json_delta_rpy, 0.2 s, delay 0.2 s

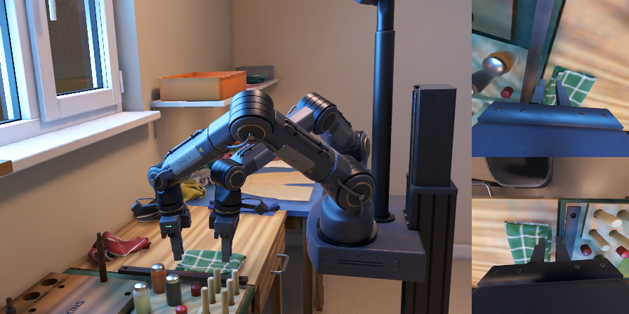R 360 284 832, 8 -8 -99, -9 99 -9, 21. L 493 284 827, -6 -9 -99, 21 -98 8, 21. Base. Camera 41 1355 1353, 25 -94 -23, -97 -25 -4

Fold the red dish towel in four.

{"right": {"position": {"x": 3.6, "y": -18.4, "z": 9.8}, "rotation": {"roll": 0.3, "pitch": 0.2, "yaw": 4.8}, "grip": 0.21}, "left": {"position": {"x": 1.5, "y": 2.6, "z": 8.5}, "rotation": {"roll": 0.6, "pitch": -0.4, "yaw": 3.3}, "grip": 0.22}}
